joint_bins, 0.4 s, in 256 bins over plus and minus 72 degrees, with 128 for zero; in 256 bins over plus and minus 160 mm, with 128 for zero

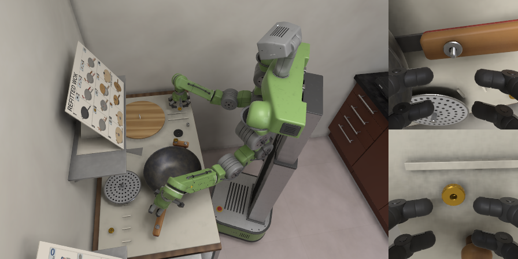R joints -3 -4 64 49 38 -132 22, 556 -218 39, 8 -18 -98, 90 44 0, 36, tips 18 -26 131, 18 26 130, -18 26 131, -18 -26 130. L joints 51 -26 90 52 64 -128 -93, 423 488 120, 39 -3 -92, 7 100 0, 37, tips 18 27 130, 18 -26 131, -18 -27 131, -18 27 131. Torso joints 673. Base. Camera 133 952 1327, 16 -61 -78, -96 -29 2

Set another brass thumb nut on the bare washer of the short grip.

129 129 123 128 124 135 124 72 128 128 128 128 128 128 128 128 128 128 128 128 128 128 128 128 128 128 128 74 128 128 128 128 128 128 128 128 128 128 128 128 128 128 128 128
